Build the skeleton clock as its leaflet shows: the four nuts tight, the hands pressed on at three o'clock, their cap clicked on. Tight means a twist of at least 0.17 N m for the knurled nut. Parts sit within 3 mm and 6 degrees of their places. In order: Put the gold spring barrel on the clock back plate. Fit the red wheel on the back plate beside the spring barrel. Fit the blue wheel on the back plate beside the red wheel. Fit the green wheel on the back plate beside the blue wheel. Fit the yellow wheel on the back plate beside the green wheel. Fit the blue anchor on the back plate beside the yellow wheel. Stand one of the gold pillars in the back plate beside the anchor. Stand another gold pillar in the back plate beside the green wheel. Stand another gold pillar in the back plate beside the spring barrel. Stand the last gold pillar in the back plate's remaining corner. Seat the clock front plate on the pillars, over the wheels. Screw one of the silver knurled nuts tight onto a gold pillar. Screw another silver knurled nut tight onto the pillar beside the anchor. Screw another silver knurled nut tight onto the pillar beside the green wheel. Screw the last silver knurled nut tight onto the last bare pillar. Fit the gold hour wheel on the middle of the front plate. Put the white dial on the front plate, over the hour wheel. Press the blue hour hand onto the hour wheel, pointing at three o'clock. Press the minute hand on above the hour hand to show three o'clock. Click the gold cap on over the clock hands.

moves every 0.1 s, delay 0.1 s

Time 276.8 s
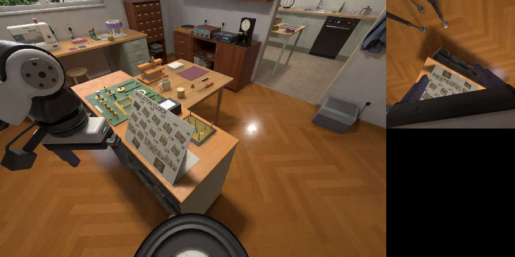C545 R443578301500600500400500497110e417550220

B512541478
B513542477
B514543477
B514544476
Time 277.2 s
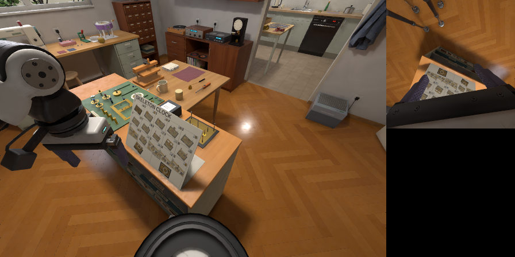C545 R443578301500600500400500497110e419550218

B514545476
B514545476
B514546476
B515547475
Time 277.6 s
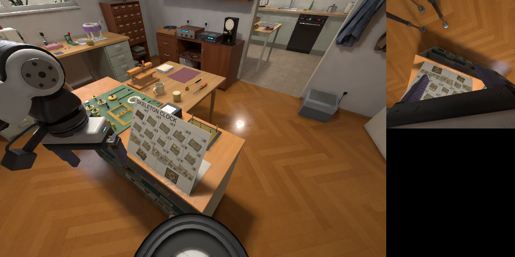C545 R443578301500600500400500497110e419550218

B515548474
B515548474
B515548474
B515548474
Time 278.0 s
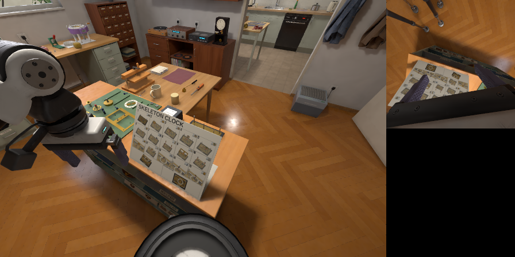C545 R443578300500600500400500497110e419550218

B515549474
B515549474
B516549474
B516549474
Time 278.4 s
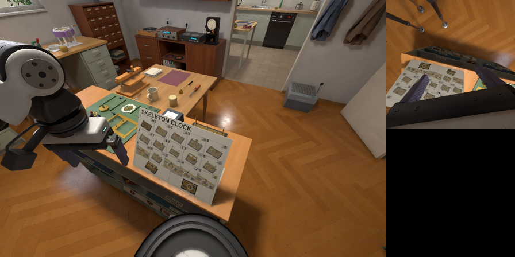C545 R443578300500600500400500497110e419550218

B516549474
B515549474
B515549474
B515548474
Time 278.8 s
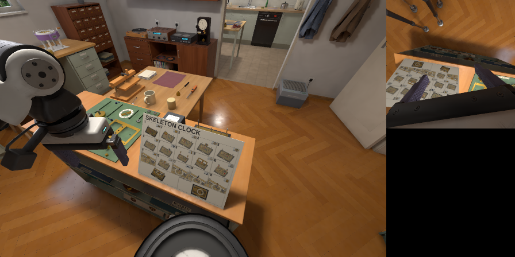C545 R443578300500600500400500497110e419550218

B515548474
B515547475
B514547475
B514546475
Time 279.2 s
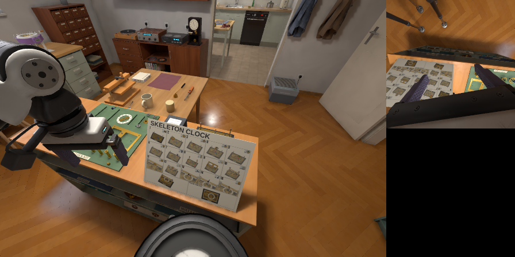C545 R443578300500600500400500497110e419550218

B514546476
B514545476
B514544477
B514543477
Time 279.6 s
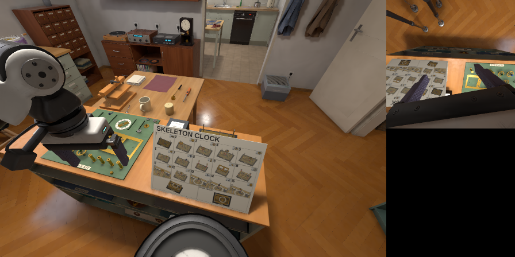C545 R443578300500600500400500497110e417550220

B513542478
B513541478
B512540478
B512539479
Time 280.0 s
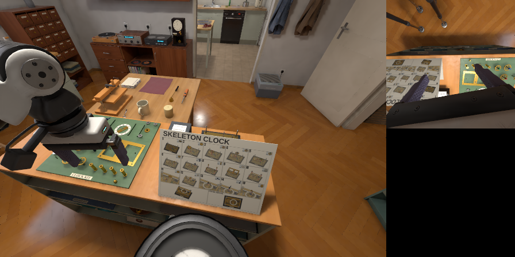C545 R443578301500600500400500497110e417550220

B511538480
B511537481
B511535481
B511534482
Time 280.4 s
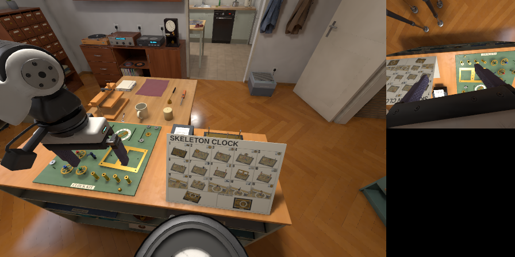C545 R443578300500600500400500497110e417550219

B510532483
B509531484
B509529484
B508528485
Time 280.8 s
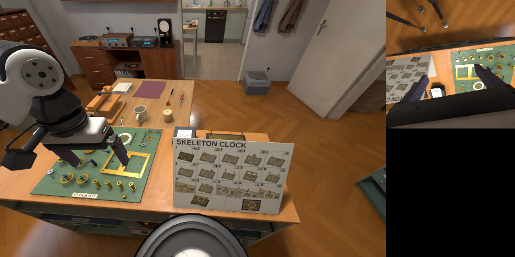C545 R443578300500600500400500497110e419550218

B508526486
B507524487
B507522488
B506521489
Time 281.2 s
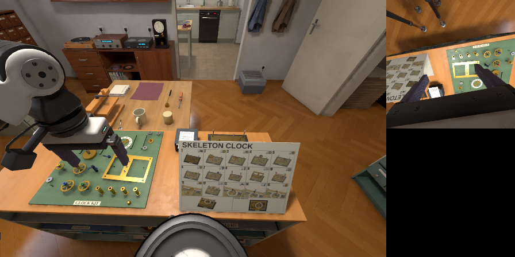C545 R443578300500600500400500497110e418550219

B506519490
B505517491
B505516492
B504514493
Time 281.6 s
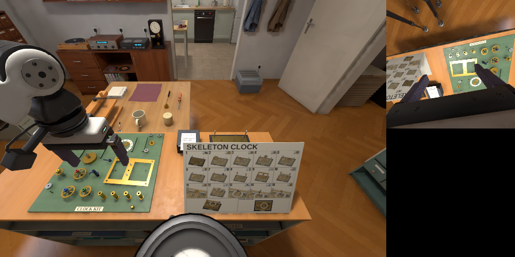C545 R443578300500600500400500497110e419550218

B503512494
B502509495
B502508495
B502506496
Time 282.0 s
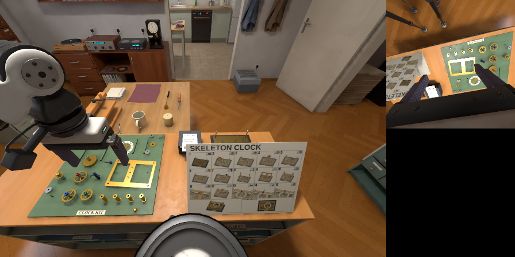C545 R443578300500600500400500497110e419550219

B502504498
hold
hold
hold
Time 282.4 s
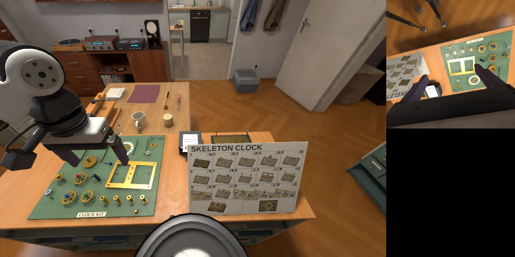C545 R443578300500600500400500497110e419550218

hold
hold
R492499506500497500460
R483500512500493500460
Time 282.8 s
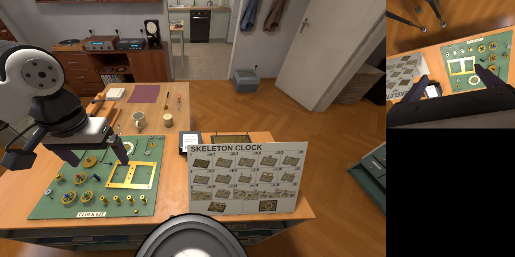C545 R443578301500600500400500496110e419550218

R473510519500489500460
R467522524500486500500
R463528526500484500460e494506514
R462530527500484500460e494506515
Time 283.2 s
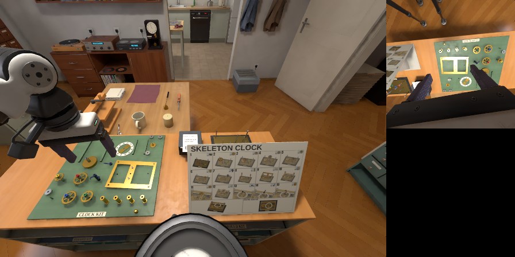C545 R431584309500600500402500480085e417551222

R462530527500484501460
R462530528501483501462
R462530528501483501500
R461530527500483500500
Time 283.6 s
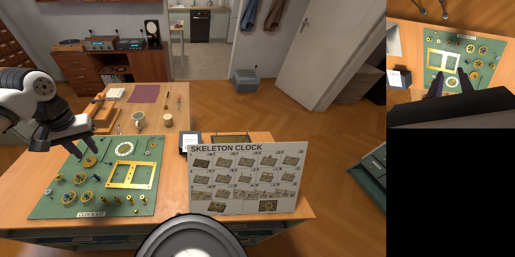C545 R416596320500600500410500457027e414554230

R461530527500484500500
R461530528501484501500
R462530528501484501500
R462531528500483501500
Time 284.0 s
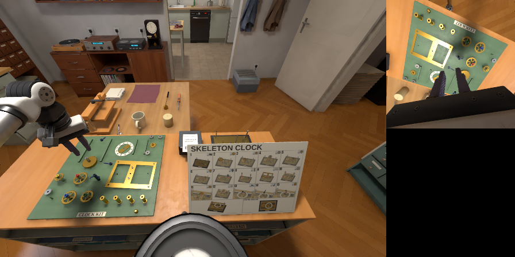C545 R400608331500600500422500438025e412559240

R462531528500483500500
R462531528500483500500
R462531527500483501500
R464532526500484501500
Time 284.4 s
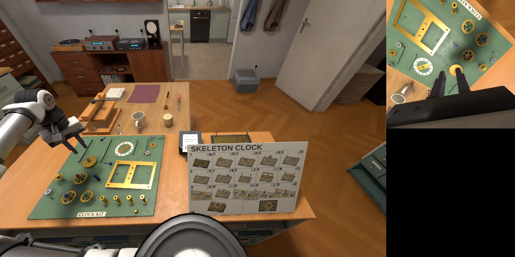C545 R384621342501600499439500421025e410565254

R469533522501485501500
R477534516501487501500
R486529510501490501500
R494523505500493501500
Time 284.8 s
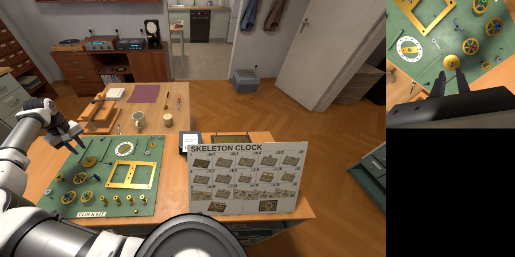C545 R372635350500600500457500410025e412574269

R498513502500496501500
R500506501
R500502501
hold
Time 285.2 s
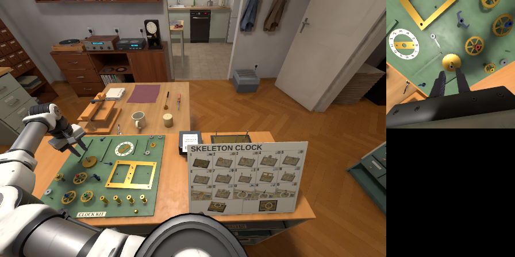C545 R371639350500600500460500408025e412576270

R500500500
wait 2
R498510500
R497521499
R498529499
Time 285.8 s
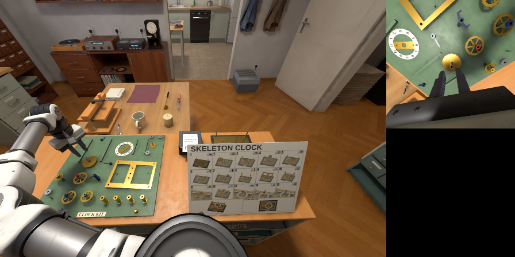C545 R371640350499600500460500408025e412577270

R499528499500500501500
R499522500
R500516500
R500508500
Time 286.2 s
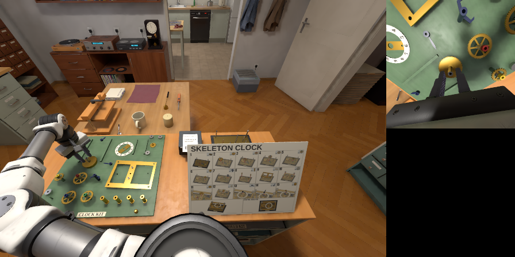C545 R370651350499600499460499408025e413582270

R500503500
hold
hold
R500500500500500500475
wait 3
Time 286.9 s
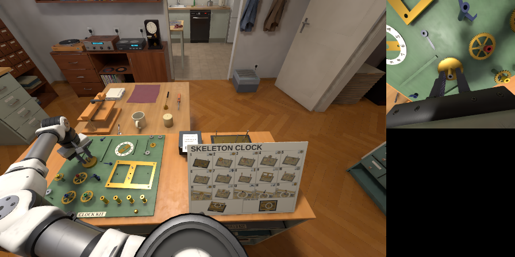C545 R370653350499600500460499408025e413583271

hold
hold
hold
hold
R500487500
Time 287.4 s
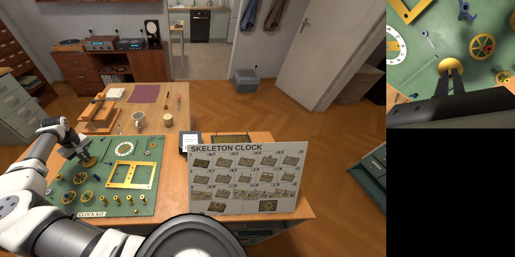C545 R370653350499600500460499408012e413583271

R502472500
R508457502
R518453503
R532461506
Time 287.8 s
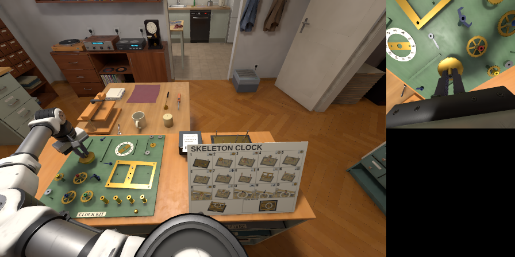C545 R373641350498600500460499408012e412578269

R545474507
R554487509
R556494510
R557498510
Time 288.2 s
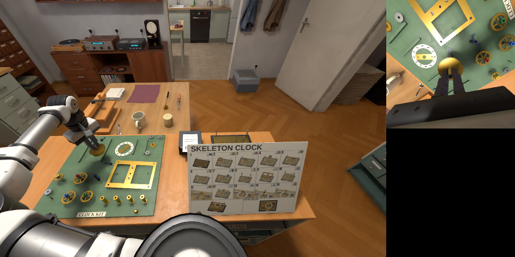C545 R391632354498600500460499408012e411571266

R557499511
R557499511
R557499510
R557499510
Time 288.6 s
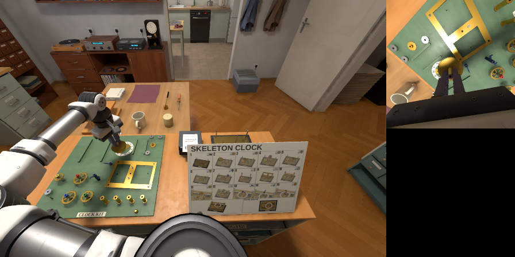C545 R418632359499600500460499408012e412569269

R557499510e504503517
R557499511e506503522
R557499510
R557499510
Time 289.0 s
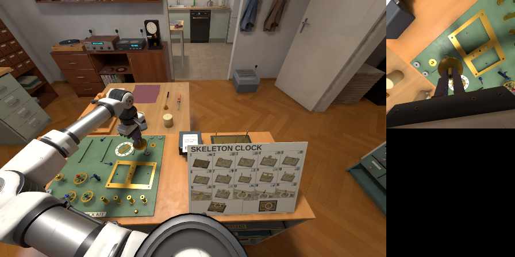C545 R441632363499600500460500408012e415570277

R557498510
R556499511
R556500510
R556500510
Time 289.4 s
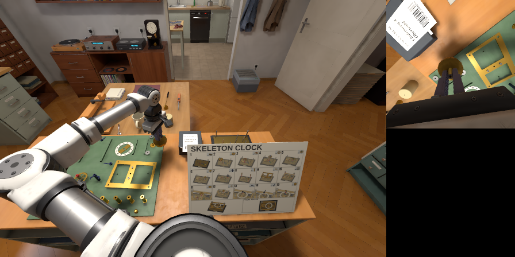C545 R462632367499600500460500408012e418569286

R557499510500501499500
R557499510
R557499511
R556499511
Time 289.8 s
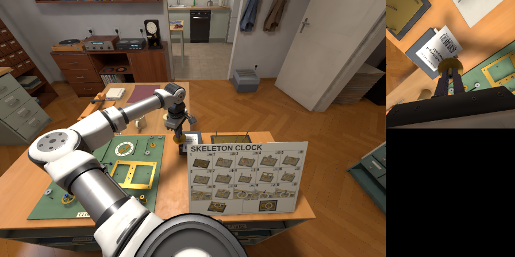C545 R486632371500600500459500409012e427568300

R556499510
R556499510
R556499510
R556499510
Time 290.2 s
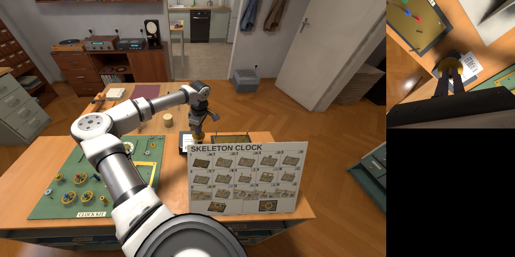C545 R509631376500600500459500409012e439568315

R556500510
R552501510e539505525
R545502508
R531507505
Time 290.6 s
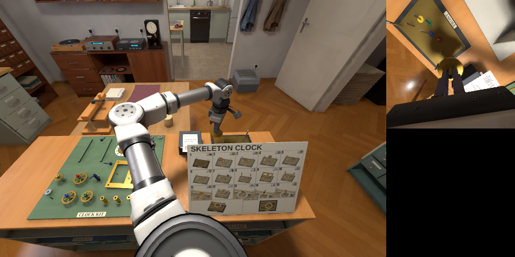C545 R531632380500600500459500409012e456569327

R517511503
R507510502
R503505501
hold
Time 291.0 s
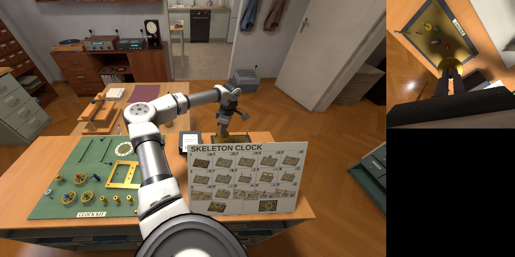C545 R538636381500600501459501409012e463571330

hold
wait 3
Re501494500
Re503483500
Re504475499
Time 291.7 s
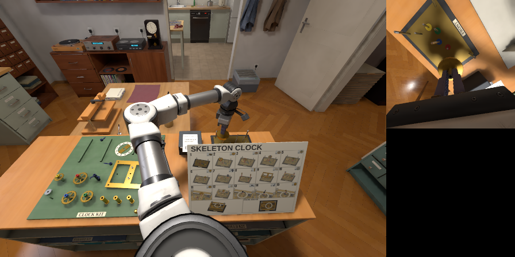C545 R538636382500600501459501409012e464571331

R500499499e505474499
Re504482499
R500499500
hold
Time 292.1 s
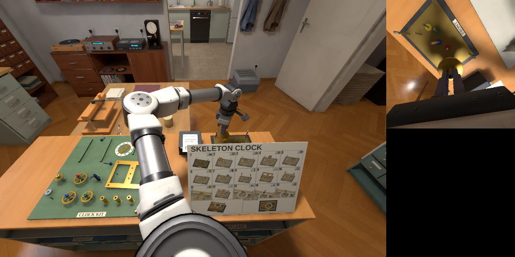C545 R538636381500600501459501409012e465562330

hold
hold
R500500500
R501502499
R502505499
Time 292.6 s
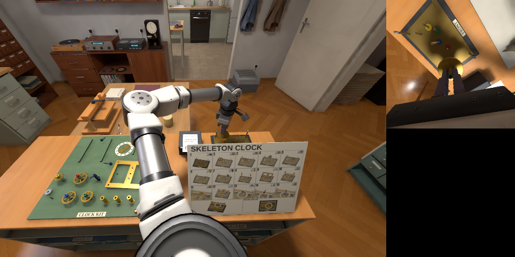C545 R538636382500600501459501409012e465561330

R503505499
R503505500
R502505500
R502505499
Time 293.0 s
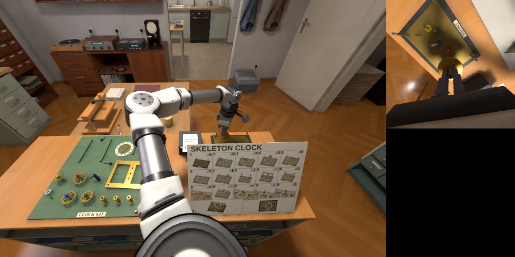C545 R539638381500600501459501409012e466562331

R502504499
R503504499
R502505500
R501505500
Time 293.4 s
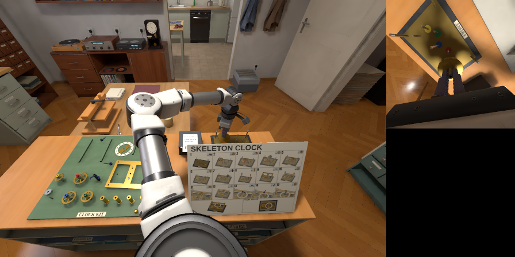C545 R540641381500600501459501409012e467564331

R500505500
R500505500
R500506500
R500506500
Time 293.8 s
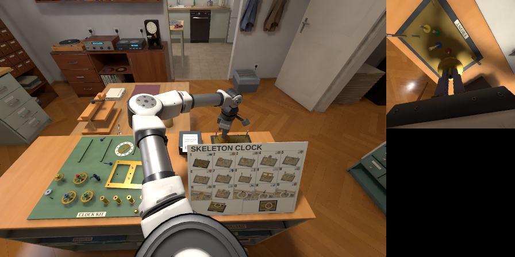C545 R540643381500600501459501409012e467565331

R500505500
R500504500
R500505500
R500505500
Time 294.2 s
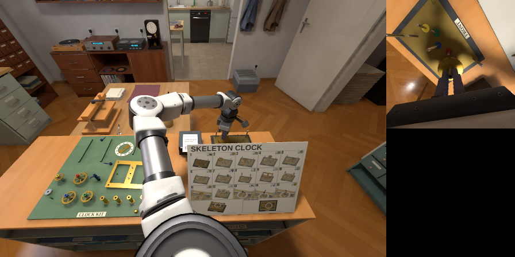C545 R540646381500600501459501409012e467566332

R500505500
R500505500
R500506500
R500506500
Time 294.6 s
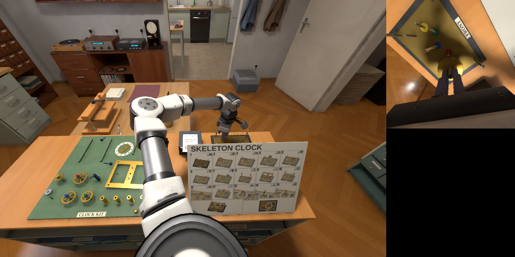C545 R540648381500600501459501409012e467568332

R500505500
R500505500
R500505500
R500505500
